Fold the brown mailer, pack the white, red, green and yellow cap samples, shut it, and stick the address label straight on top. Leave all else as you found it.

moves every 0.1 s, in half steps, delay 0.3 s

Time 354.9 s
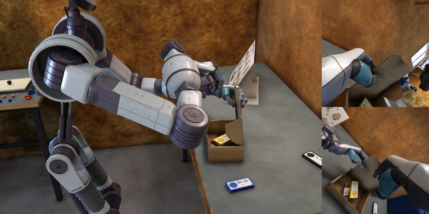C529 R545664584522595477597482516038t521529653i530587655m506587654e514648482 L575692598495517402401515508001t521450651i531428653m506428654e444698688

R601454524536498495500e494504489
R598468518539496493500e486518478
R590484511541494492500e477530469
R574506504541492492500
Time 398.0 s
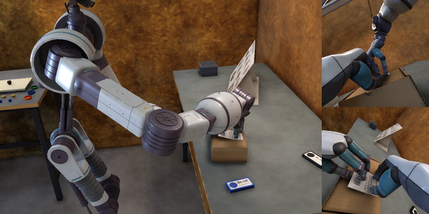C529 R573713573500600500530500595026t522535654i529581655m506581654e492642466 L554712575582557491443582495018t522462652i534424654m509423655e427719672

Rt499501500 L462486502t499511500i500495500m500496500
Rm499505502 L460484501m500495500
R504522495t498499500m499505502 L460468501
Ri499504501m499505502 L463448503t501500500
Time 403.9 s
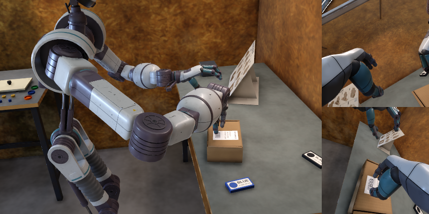C529 R551704572500600500535500594041t521528653i530589654m506589654e482637453 L553679630581557491443582506080t521493653i534392654m509392655e422690726

R510442407t500490500i500509500m500509500
R508452421
R507464440
R504480464
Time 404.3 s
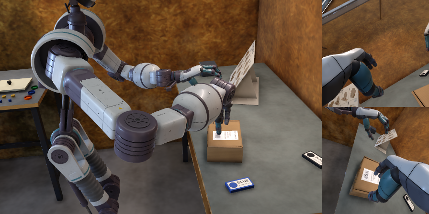C529 R552691553501600500535499594069t521514653i530603654m506603654e472629442 L553679630581557490443582506080t521493653i534392654m509392655e422689726

hold
hold
hold
R500500500
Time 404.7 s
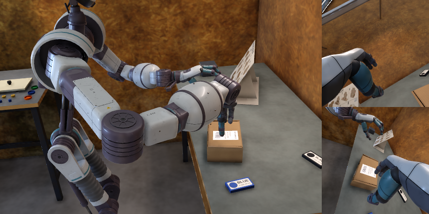C529 R553683541501600500535499594080t521508653i530608654m506608654e466625437 L553679630581557491443582506080t521493653i534392654m509392655e422689726

hold
hold
hold
hold
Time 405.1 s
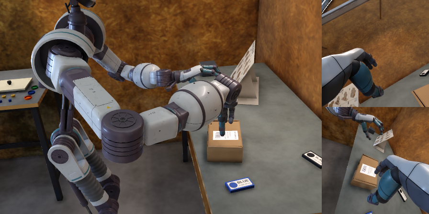C529 R553683540500600500535500594080t521508653i530608654m506608654e466625437 L553679630581557491443582506080t521493653i534392654m509392655e422689726

hold
R499500498
hold
hold
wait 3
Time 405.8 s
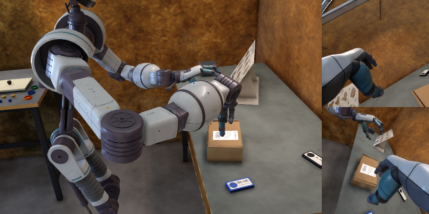C529 R553683540500600500535500594080t521508653i530608654m506608654e465625437 L553679630581557491443582506080t521493653i534392654m509392655e422689726

hold
hold
hold
hold
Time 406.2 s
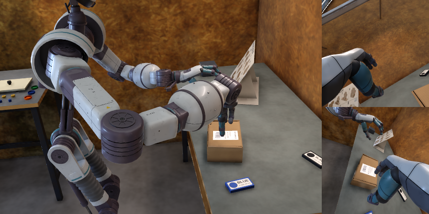C529 R553683540500600500535500594080t521508653i530608654m506608654e465625437 L553679630581557491443582506080t521493653i534392654m509392655e422689726

hold
hold
hold
hold
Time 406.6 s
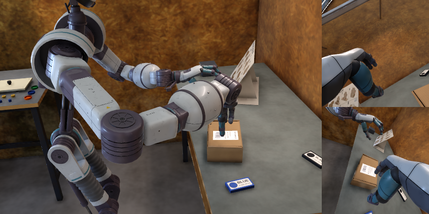C529 R553683540500600500535500594080t521508653i530608654m506608654e465625437 L553679630581557491443582506080t521493653i534392654m509392655e422689726

done
